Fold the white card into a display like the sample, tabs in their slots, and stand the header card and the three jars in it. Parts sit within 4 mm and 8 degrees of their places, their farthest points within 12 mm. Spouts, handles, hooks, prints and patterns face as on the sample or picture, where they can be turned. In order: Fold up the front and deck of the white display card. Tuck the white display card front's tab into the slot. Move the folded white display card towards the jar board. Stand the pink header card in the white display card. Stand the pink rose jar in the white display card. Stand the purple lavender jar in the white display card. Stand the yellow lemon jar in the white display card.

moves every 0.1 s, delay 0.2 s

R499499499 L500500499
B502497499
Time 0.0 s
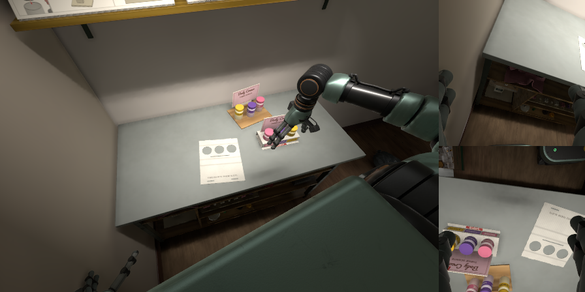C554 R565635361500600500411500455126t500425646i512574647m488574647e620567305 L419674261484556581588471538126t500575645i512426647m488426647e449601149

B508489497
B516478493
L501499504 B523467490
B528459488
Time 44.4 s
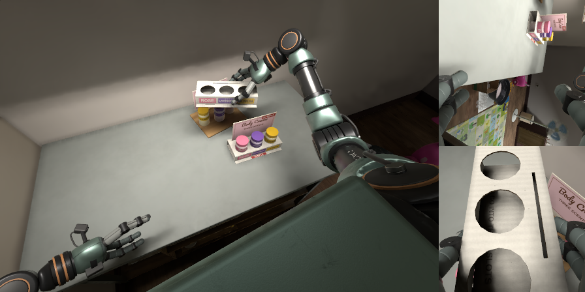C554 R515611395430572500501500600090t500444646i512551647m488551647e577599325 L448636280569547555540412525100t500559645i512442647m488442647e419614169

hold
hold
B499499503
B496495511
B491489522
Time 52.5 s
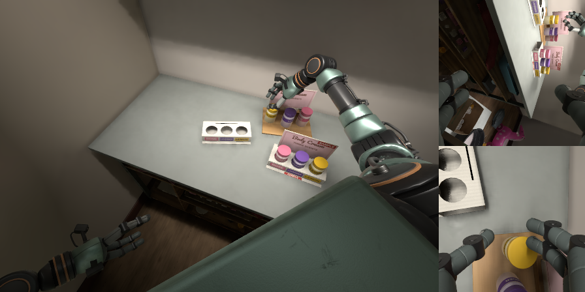C554 R561631411459585534521473594035t500472645i512524647m488523647e602591314 L448637280569547555540412525100t500559645i512442647m488442647e419614169

R540481513506507492500t500505499i500498499m500498499
R535484512506506493500t500501500i500500501m500501500
R527489510505505494500t500503500i500498500m500498500
R515498506503503496500i500501501m500501501
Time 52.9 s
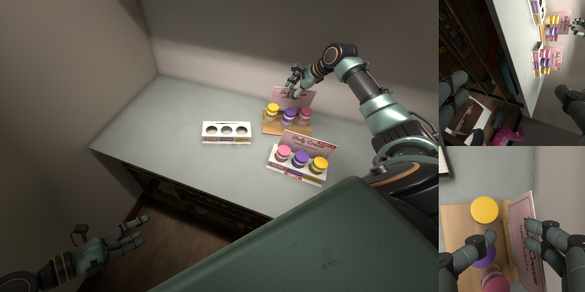C554 R577624417473586544526463589030t500474645i512522646m488521646e607585314 L448637280569547555540412525100t500559645i512442647m488442647e419614170

R505504503i500498499m500499500
R500505500i500501500m500501500
R499501499
hold
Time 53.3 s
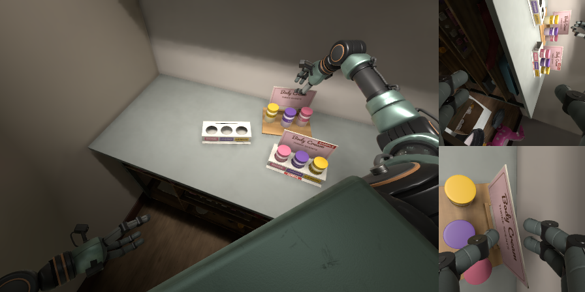C554 R585623421480585549528457586027t500477645i512521646m488521646e607584314 L448637281569547555540412525100t500559645i512442647m488442647e419614169

hold
hold
hold
R499498499
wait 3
R500501501i500499500
R501504504t500503499i500497499m500497499
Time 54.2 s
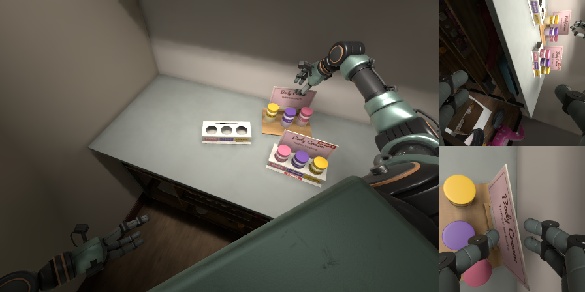C554 R585624421480585549528457586028t500477645i512522647m488522646e607584314 L448637280569547555540412525100t500559645i512442647m488442647e419614169

R502509508t500502500i500497500m500497500
R501514509t500501500i500499500m500499500
R500516506t500504499i500497499m500497499
R500515501t500499500i500499500m500501500
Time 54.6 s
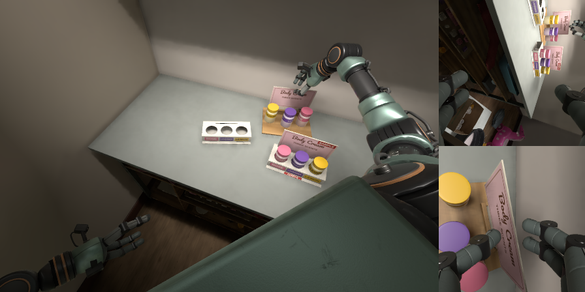C554 R585628424480585549528457586024t500479645i512519646m488520646e602587316 L448637280569547555540412525100t500559645i512442647m488442647e419614169

R500514497t500502500i500497500m500498500
R500514495t500500501i500500501m500499501
R499511496t500501500i500499500m500499500
R499508497t500500501i500501500
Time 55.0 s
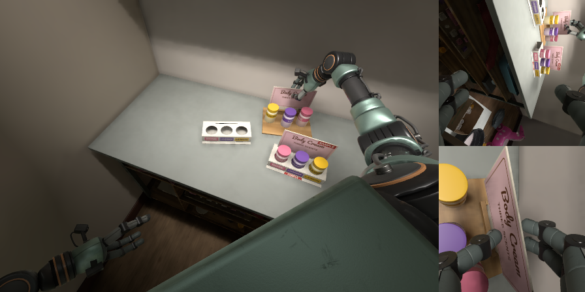C554 R585635424480585549528457586020t500481645i512518646m488518646e601590316 L448637280569547555540412525100t500559645i512442647m488442647e419614169

Rt500502500i500498500m500499500
Rt500499500i500501500m500501500
Rt500500501m500500501
Rt500499500i500501500
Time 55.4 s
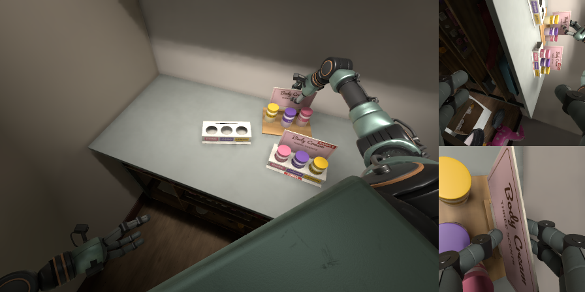C554 R585637424480585549528457586021t500481646i512518646m488518647e601591315 L448637280569547555540412525100t500559645i512442647m488442647e419614169

Rt500503501i500497500m500497500
Rt500508497m500496500
Rt500508498m500496500
Rt500508497i500497500m500497500
Rt500507498
Rt500507498
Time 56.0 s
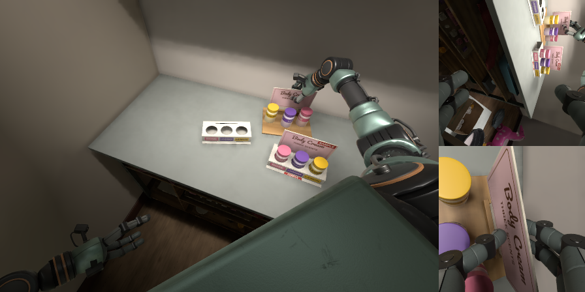C554 R585637424480585549528457586010t500488644i512515646m488515647e601591315 L448637280569547555540412525100t500559645i512442647m488442647e419614169

Rt500506498
Rt500506498
Rt500506498
R500499498t500506498
